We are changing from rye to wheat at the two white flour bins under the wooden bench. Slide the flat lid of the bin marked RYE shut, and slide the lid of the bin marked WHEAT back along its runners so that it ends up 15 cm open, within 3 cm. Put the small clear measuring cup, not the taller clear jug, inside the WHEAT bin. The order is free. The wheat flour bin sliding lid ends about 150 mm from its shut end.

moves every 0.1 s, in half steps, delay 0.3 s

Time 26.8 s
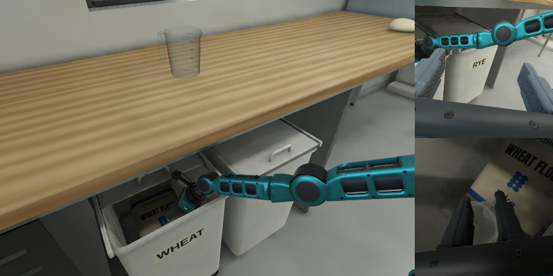C537 R464682378434575503520514597030e563613349 L521599279528507596596498473094e559636196

R506468513511490495500
R512450516519486493500
R521440517526484490500
R532434507531486490500
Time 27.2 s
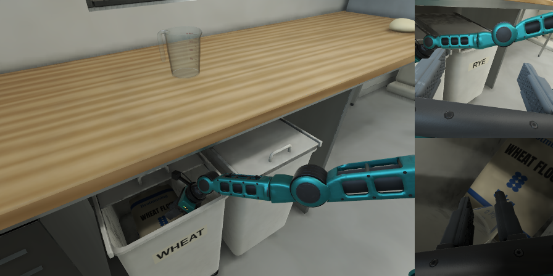C537 R464681378434575503519513597030e563614348 L521599279528507596596497473094e559636196

R539430499536488492500
R543434484539488495500e543552469
R547436473540492496500e545550470
R545442463537494498500
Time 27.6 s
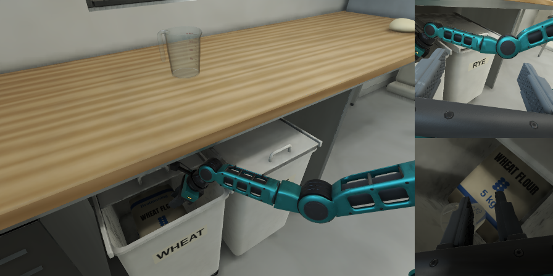C537 R467670381438578509510497599030e568623343 L521599279528507596596497473094e559636196

R539444462533496500500
R536440459530498503500
R535434452529498504521
R534428446529498506500
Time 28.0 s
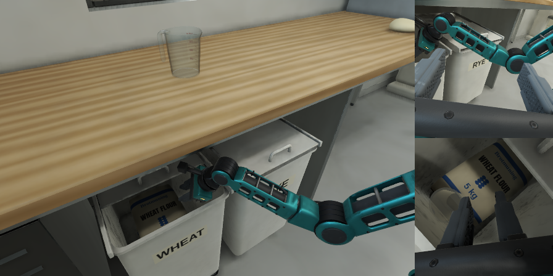C537 R479653376439574529501464593030e578634335 L521599279528507596596497472094e559636196

R534420440530498508540e522514472
R530418433528500507540e514510473
R527422434524500509540e507504472
R521432441519498508540e501500475
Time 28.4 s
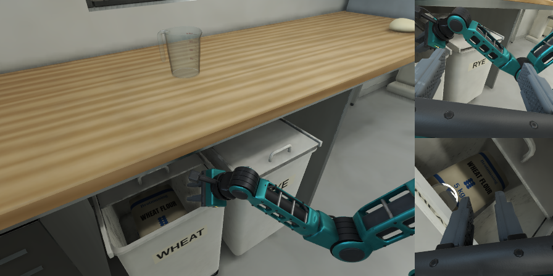C537 R487639365436563544501444583032e585640327 L521599279528507596596498472094e559636196

R515444451514498507535e498496481
R508462465511500504500
R505474478506500504500
R502488490
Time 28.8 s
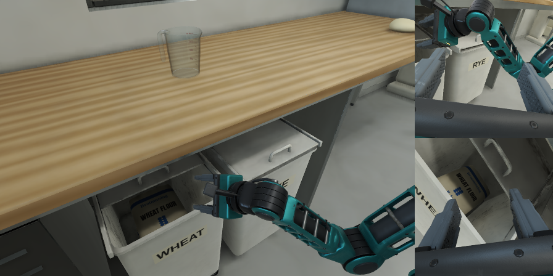C537 R493623352433552553504431572064e587641321 L521599279528507596596498473094e559636196

hold
R497500499
hold
R500500500
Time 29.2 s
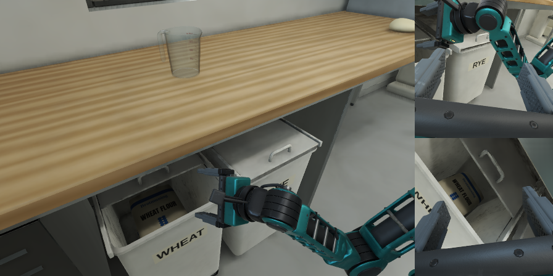C537 R495615345431546556506427568094e587640319 L521599279528507596596498473094e559636196

hold
hold
hold
hold
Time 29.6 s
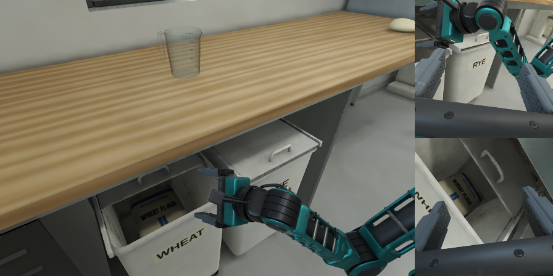C537 R495615345431546556506427568094e587640319 L521599279528507596596498473094e559636196

hold
hold
hold
hold
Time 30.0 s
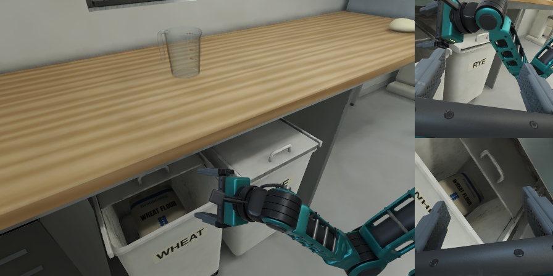C537 R495615345431546556506427568094e587640319 L521599279528507596596498473094e559636196

hold
hold
hold
hold
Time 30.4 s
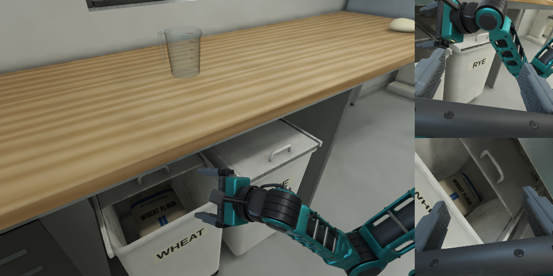C537 R495615345431546556506427568094e587640319 L521599279528507596596498473094e559636196

done
